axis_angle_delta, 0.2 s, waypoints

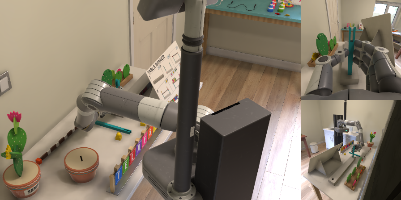R 780 -82 948, 47 -88 0, -88 -47 0, 10, tips 0 -17 175, 30 16 178, 0 16 178, -30 16 178. Base. Camera -663 688 2001, 68 -47 -56, -56 -83 1

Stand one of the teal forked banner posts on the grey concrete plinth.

position: 0.0 0.0 -0.5; gripper: 0.0; thumb: 0.0 1.7 -0.7; index: 0.0 -1.0 -0.4; middle: 0.0 -1.0 -0.4; ring: 0.0 -1.0 -0.4
